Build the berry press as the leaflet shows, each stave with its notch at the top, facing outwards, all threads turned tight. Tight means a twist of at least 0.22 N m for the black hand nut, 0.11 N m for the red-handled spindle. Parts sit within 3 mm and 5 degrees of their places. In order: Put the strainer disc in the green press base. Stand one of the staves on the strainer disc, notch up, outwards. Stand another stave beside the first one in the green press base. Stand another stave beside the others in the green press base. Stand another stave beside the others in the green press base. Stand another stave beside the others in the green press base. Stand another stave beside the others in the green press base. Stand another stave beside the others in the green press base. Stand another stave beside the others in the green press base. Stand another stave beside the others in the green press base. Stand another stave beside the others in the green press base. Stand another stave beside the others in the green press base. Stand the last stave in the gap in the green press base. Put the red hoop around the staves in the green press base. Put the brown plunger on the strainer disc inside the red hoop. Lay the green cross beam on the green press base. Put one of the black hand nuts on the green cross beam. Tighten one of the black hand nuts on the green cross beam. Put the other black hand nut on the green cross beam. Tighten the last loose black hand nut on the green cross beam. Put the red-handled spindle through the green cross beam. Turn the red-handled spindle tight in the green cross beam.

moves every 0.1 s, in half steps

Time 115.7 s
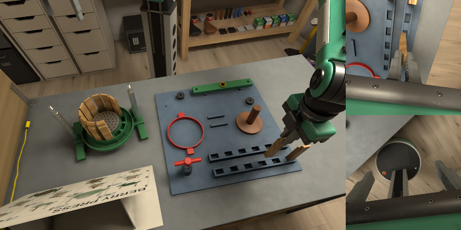C555 R404590416500600500405500531110e318548450 L570618311501600500514500401008e596547401

L374454511501530501500e471476472
L369458517501540501500
L369460522500544500500
L370464527500546500500
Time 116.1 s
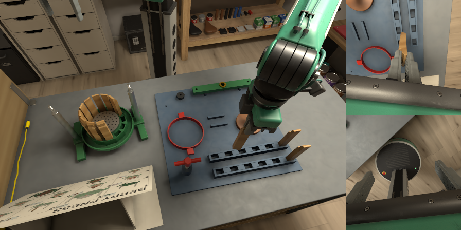C555 R404590416500600500405500531110e318548450 L541609315501600500484500401008e591543396

L369464528501546501500e454482461
L372468531500544503500e452478461
L370468535499546501500e446474461
L373472538500546500500
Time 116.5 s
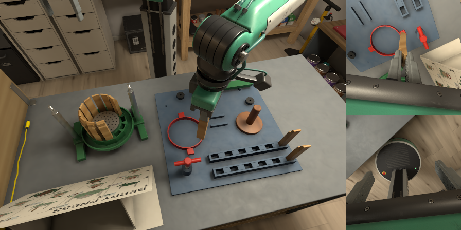C555 R404590416500600500405500531110e318547450 L514603321501600500451500413008e582538388

L373472541501544501500
L370472546501544501500e435484461
L376474549500544500500e432482464
L376474552499546501500e423480464
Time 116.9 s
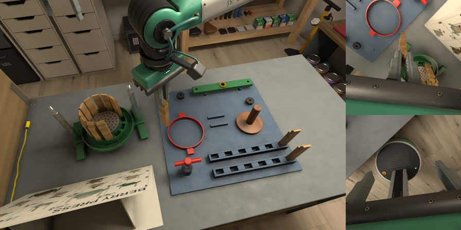C555 R404590416500600500405500531110e318547450 L486598331501600500425501434008e568535380

L376476555500546503500e419484465
L379478558501544501500e416486468
L383482562500540500500e413488471
L392484562500528500500e416488477
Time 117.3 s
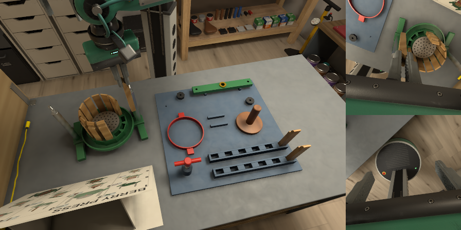C555 R404590416500600500405500531110e318547450 L460594343501600500408500460008e551531374

L404488557500518500500e423494481
L432496543e445498488
L461502529500502503500e465500493
L486502514
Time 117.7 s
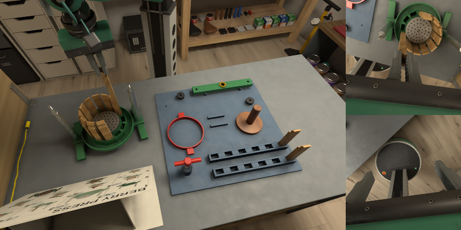C555 R404590417500600500405500531110e318548450 L447593351500600500406500465008e539529371

L499500504
L503498500500500500500
L501498501
L500502503
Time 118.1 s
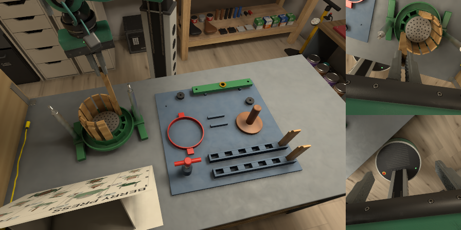C555 R404590416500600500405500531110e318548450 L447594351500600500406500465008e538529371

L503520503
L504544501
L503568500
L501586501e490542490
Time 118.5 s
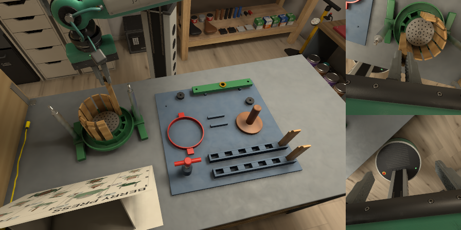C555 R404590417500600500405500531110e318548450 L447605351500600500406500465008e538534370

L501590501e491542492
L501584501e486542492
L501564504
L501546504
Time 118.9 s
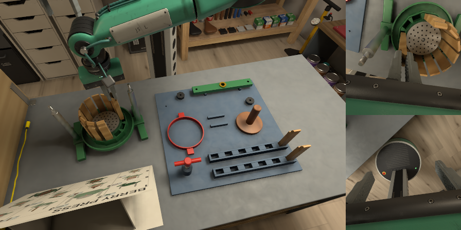C555 R404590416500600500405500531110e318547450 L447622351500600500406500465008e536542368

L500536503
L501534501
L501532501
L501528501
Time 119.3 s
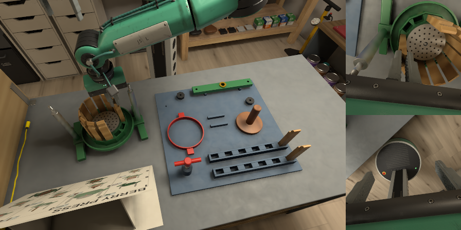C555 R404590416500600500405500531110e318548450 L447629351500600500406500465008e536547368

L501514501
hold
L500498503
hold
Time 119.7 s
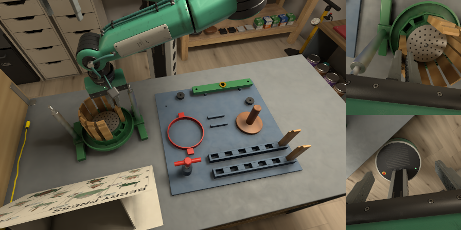C555 R404590417500600500405500531110e318548450 L447631351500600500406500465008e535548368

L500498503501500501500
L501498501
L501498501500500500518
hold
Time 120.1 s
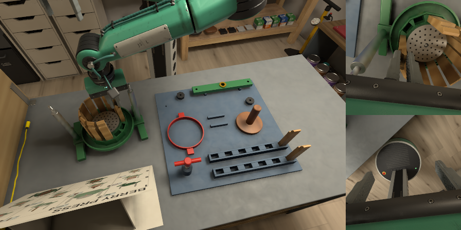C555 R404590416500600500405500531110e318548450 L447631351500600500406500465022e535548368

hold
hold
L501488501
L501468501e501480501
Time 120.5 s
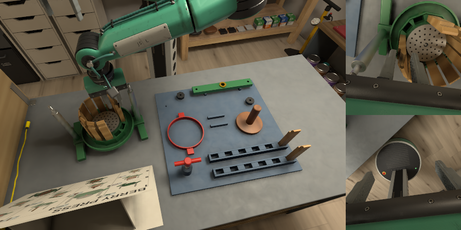C555 R404590416500600500405500531110e318548450 L447629351500600500406500465026e535548368

L503438503e503466503
L504410501e511458506
L521398498500496500500e527456510
L551402494500490500500e551454517
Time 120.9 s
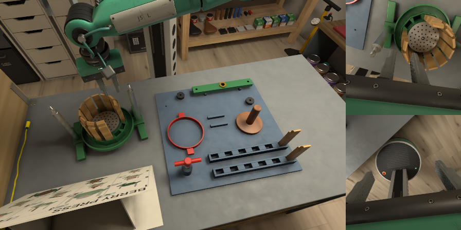C555 R404590417500600500405500531110e318547450 L450610350500600500407500463026e539539369

L581420489500482500508e575464523
L607442485500472500500e595478532
L624466482500464500500e601492537
L630484482501462499500e604504543
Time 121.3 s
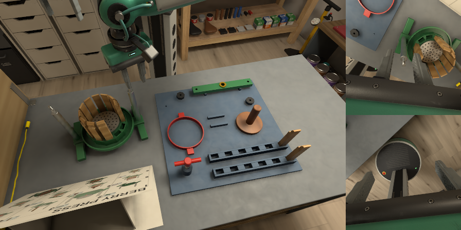C555 R404590417500600500405500531110e318548450 L473600347500600500417499444034e559533376

L631496480501460499500e599510547
L630504482500460500500e592512552
L629510483500460500500
L629516483501462499500
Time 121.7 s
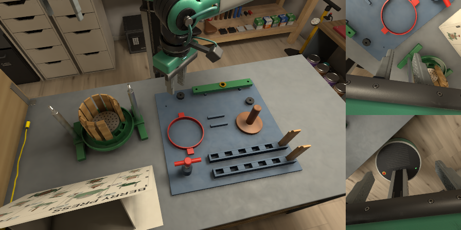C555 R404590417500600500405500531110e318548450 L502601342499600500437500422034e581536388

L627522482500462497500
L624526482500460497500e563524553
L626528483499460499500e556518555
L623530483499462499500
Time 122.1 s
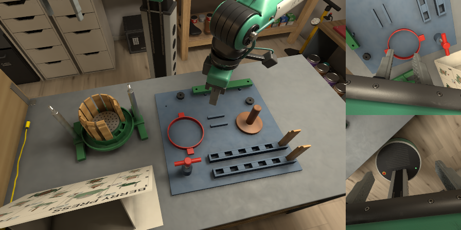C555 R404590416500600500405500531110e318547450 L530607338500600500463500407034e596541401

L623530483500462500500
L623532483501460499500
L621536482500460497500
L621540482499462499500
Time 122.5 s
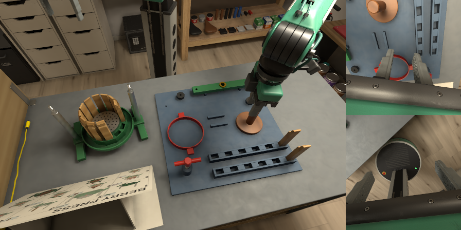C555 R404590416500600500405500531110e318548450 L557615333500600501492501400034e605547412

L620540483499462499500e517508528
L620542483499464499500
L612540483499472499500
L603540486500482497500
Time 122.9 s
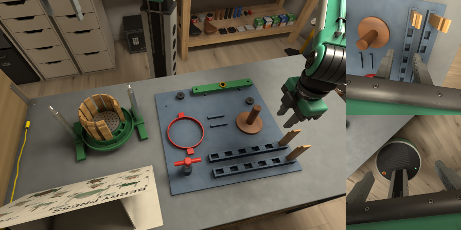C555 R404590416500600500405500531110e318548450 L582625329500600500515500401034e608550417

L581530489499490499500
L554522494
L530510498
hold
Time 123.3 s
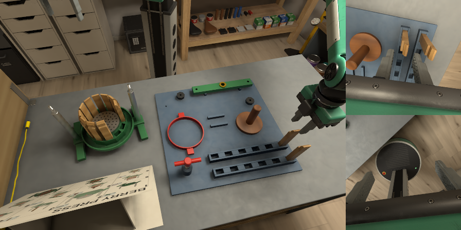C555 R404590416500600500405500531110e318548450 L593630328500600500518500402034e609551418

hold
hold
hold
L501516501
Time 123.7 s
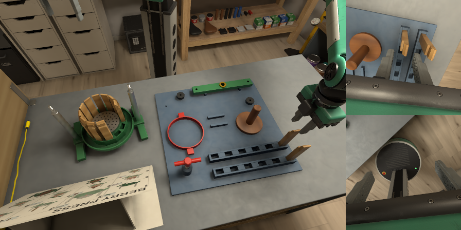C555 R404590416500600500405500531110e318548450 L593630327500600500518500402034e609551418

L504534501
L506544503
L503546503
L500536503500502500500
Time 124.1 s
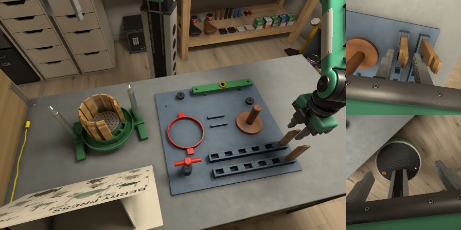C555 R404590416500600500405500531110e318548450 L594640327500600500518500402034e607553416

L499524501
L497512503
L499502504
hold
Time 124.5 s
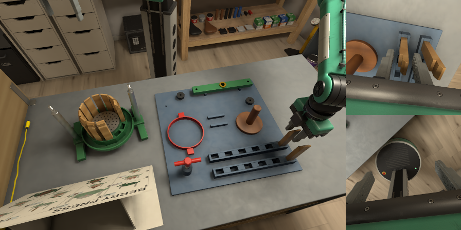C555 R404590416500600500405500531110e318548450 L594643327500600500517500401034e606554414

L500496503500500500473
hold
hold
hold
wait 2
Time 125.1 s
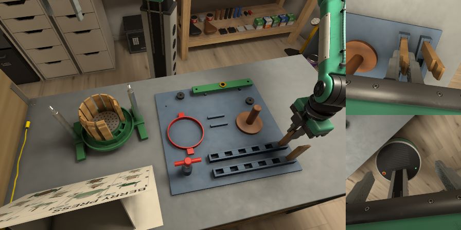C555 R404590416500600500405500531110e318548450 L594643327500600500517500401013e606554414

L497476503
L496452501
Re500502500 L489434503e504484507
L475428506
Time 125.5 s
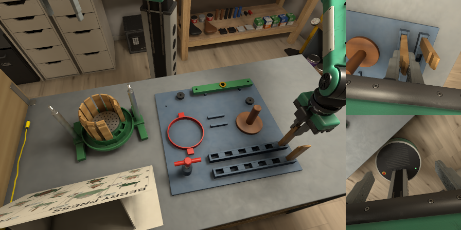C555 R404590416500600500405500531110e318548450 L593635327500600500517500401013e608552416

L441432509500504500500
L407440512500510500500
L384448512500526500500
L373454515500542500500
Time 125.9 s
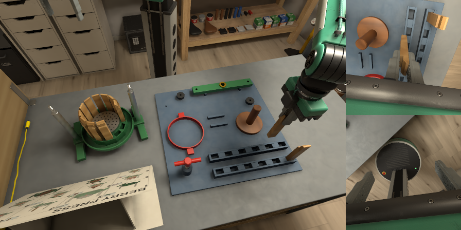C555 R404590416500600500405500531110e318548450 L576622329500600500508500400013e608550416

L367458518500554500500e474480461
L370462518501560501500e468474455
L366464517501562501500
L366466517501564501500
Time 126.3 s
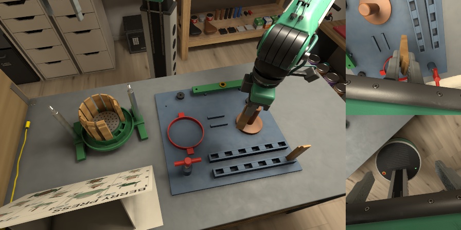C555 R404590416500600500405500531110e318548450 L547614332501600500465500406013e602545408

L366468517501562501500
L367470518499562501500e444476440
L364470518499562501500e432468436
L366472517500562503500
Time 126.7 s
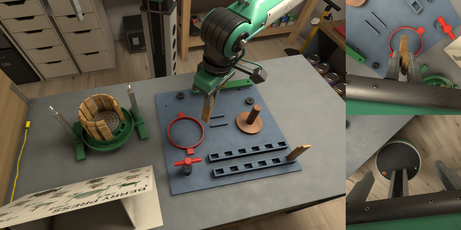C555 R404590416500600500405500531110e318547450 L518608336501600500427500432013e590540395

L364472518501562501500
L366472517500562500500
L369476517499562501500e406480441
L366478517500562503500e399478446
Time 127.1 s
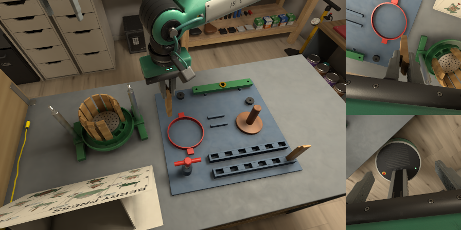C555 R404590416500600500405500531110e318548450 L489603339501600500404501473013e572536382

L366478517500558503500e392484450
L369480517500554500500e389492456
L376484515499540501500e391494463
L391490514499524501500e404496473
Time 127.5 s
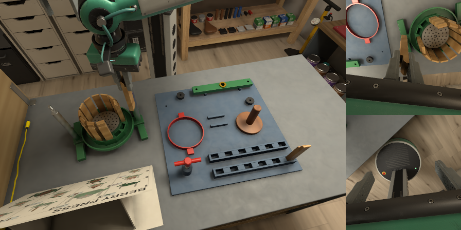C555 R404590416500600500405500531110e318547450 L460599342501600500401501512013e549533373

L422496511
L452500509500504500500
L482502504
hold
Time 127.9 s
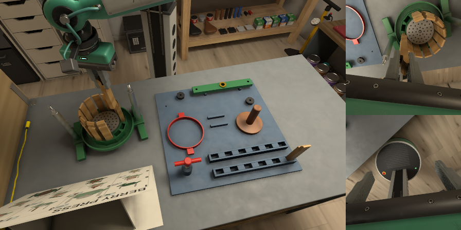C555 R404590417500600500405500531110e318547450 L448599344501600500401501517013e538533370

hold
hold
hold
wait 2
L504498501
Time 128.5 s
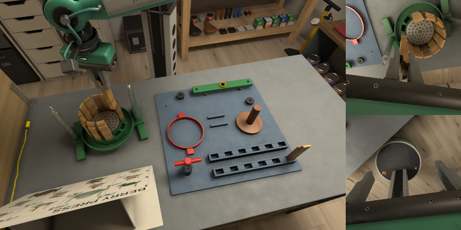C555 R404590417500600500405500531110e318547450 L448599344501600500401501517013e538533370

hold
hold
hold
L500522503
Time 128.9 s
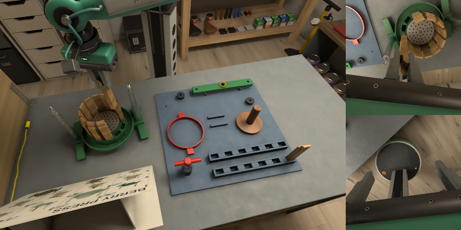C555 R404590417500600500405500531110e318547450 L449599343500600500401500517013e538533370

L500548503
L501572504e490534493
L501584501e490538493
L500590503e486548492
